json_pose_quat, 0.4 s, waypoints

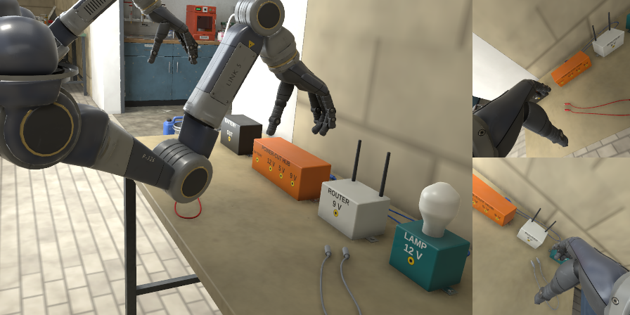R 565 -86 281, 0 0 -100, 100 0 0, 91, tips 15 -12 123, 19 105 124, 4 82 122, -13 88 122, -28 97 106. L 459 375 352, 0 0 -100, -100 0 0, 96, tips 15 12 123, 21 -106 124, 4 -106 125, -13 -107 122, -28 -104 102. Base. Camera 75 -796 499, 43 85 -32, 90 -43 7
{"right": {"position": [0.565, -0.086, 0.281], "rotation": [0.000, -0.707, -0.707, 0.002], "gripper": 0.091, "thumb": [0.015, -0.012, 0.123], "index": [0.019, 0.105, 0.124], "middle": [0.004, 0.082, 0.122], "ring": [-0.013, 0.088, 0.122], "little": [-0.028, 0.097, 0.106]}, "left": {"position": [0.459, 0.375, 0.352], "rotation": [0.002, 0.707, -0.707, 0.000], "gripper": 0.096, "thumb": [0.015, 0.012, 0.123], "index": [0.021, -0.106, 0.124], "middle": [0.004, -0.106, 0.125], "ring": [-0.013, -0.107, 0.122], "little": [-0.028, -0.104, 0.102]}, "base": [0.000, 0.000, 0.000]}

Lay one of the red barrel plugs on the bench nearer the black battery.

{"right": {"position": [0.564, -0.086, 0.281], "rotation": [0.000, -0.707, -0.707, 0.001], "gripper": 0.072, "index": [0.016, 0.106, 0.124], "middle": [0.006, 0.043, 0.079], "ring": [-0.010, 0.039, 0.070], "little": [-0.022, 0.038, 0.062]}, "left": {"rotation": [0.001, 0.707, -0.707, 0.000]}}
